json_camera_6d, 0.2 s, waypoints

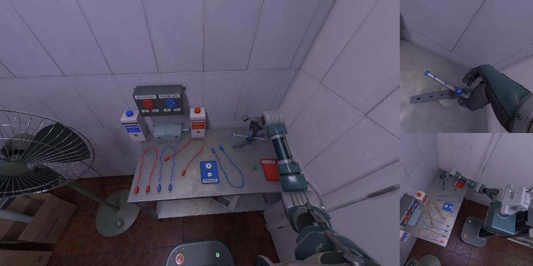R 301 -3 765, 0 68 74, 18 -73 66, 37, tips 15 21 124, 24 73 125, 6 72 125, -10 40 66, -22 39 59. Base. Camera 679, 0 -67 -74
{"arm": {"position": [0.301, -0.003, 0.765], "rotation": [-0.983, -0.133, 0.126, 0.183, -0.725, 0.664], "gripper": 0.037, "thumb": [0.015, 0.021, 0.124], "index": [0.024, 0.073, 0.125], "middle": [0.006, 0.072, 0.125], "ring": [-0.010, 0.040, 0.066], "little": [-0.022, 0.039, 0.059]}, "base": [0.000, 0.000, 0.000]}

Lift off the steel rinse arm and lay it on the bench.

{"arm": {"position": [0.301, 0.010, 0.780], "rotation": [-0.980, -0.145, 0.137, 0.200, -0.721, 0.663], "gripper": 0.028, "thumb": [0.015, 0.025, 0.124], "index": [0.024, 0.069, 0.125], "middle": [0.006, 0.068, 0.125], "ring": [-0.010, 0.040, 0.066], "little": [-0.022, 0.039, 0.059]}, "base": [0.000, 0.000, 0.000]}
